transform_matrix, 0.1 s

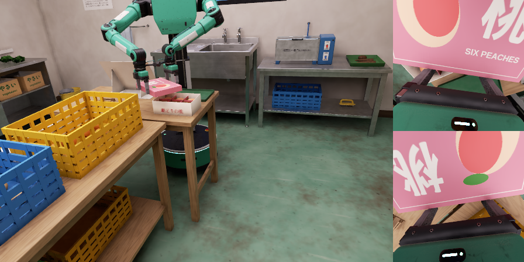R 700 -238 961, 0 -1 -100, 87 50 -1, 110. L 598 -61 958, 0 0 -100, -87 -50 0, 110. Base. Camera 2339 -6 1435, -90 4 -43, 8 99 -7
right matrix: -0.500 0.866 0.001 0.700 0.866 0.500 -0.014 -0.238 -0.013 -0.006 -1.000 0.961; gripper: 0.110
left matrix: 0.500 -0.866 -0.004 0.598 -0.866 -0.500 0.003 -0.061 -0.005 0.002 -1.000 0.958; gripper: 0.110
base: 0.000 0.000 0.000

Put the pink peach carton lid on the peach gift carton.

right matrix: -0.504 0.864 -0.004 0.698 0.864 0.504 -0.007 -0.233 -0.004 -0.007 -1.000 0.961
left matrix: 0.504 -0.864 0.001 0.599 -0.864 -0.504 -0.001 -0.065 0.002 0.000 -1.000 0.960
base: -0.002 -0.005 0.045
